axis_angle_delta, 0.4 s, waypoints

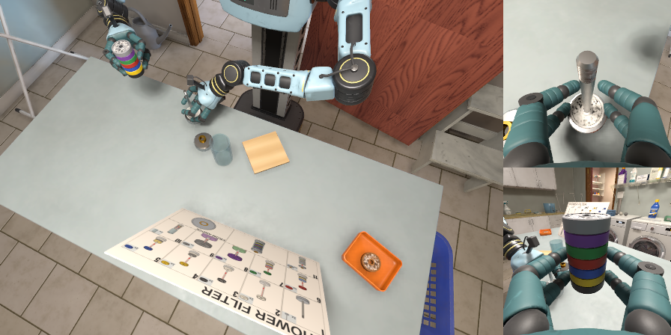R 446 -249 190, 66 74 -7, 75 -67 1, 43, tips 19 -29 131, 19 30 131, -19 30 131, -19 -29 130. L 440 -104 47, 40 -66 -64, -86 -51 -1, 21, tips 19 21 129, 19 -16 128, -19 -29 131, -19 30 131. Base. Camera 794 294 725, -34 -17 -93, -41 91 -1

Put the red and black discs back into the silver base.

right position: 0.0 0.0 0.0; gripper: 2.8; thumb: 0.0 1.0 -0.2; index: 0.0 -1.6 -0.4; middle: 0.0 -1.3 -0.3; ring: 0.0 1.4 -0.3
left position: 0.0 0.1 0.1; rotation: 0.03 0.05 1.00 2.5; gripper: 5.3; thumb: 0.0 1.7 0.2; index: 0.0 -2.1 0.3; middle: 0.0 -0.8 0.0; ring: 0.0 0.8 0.0
base: 0.0 0.0 0.0
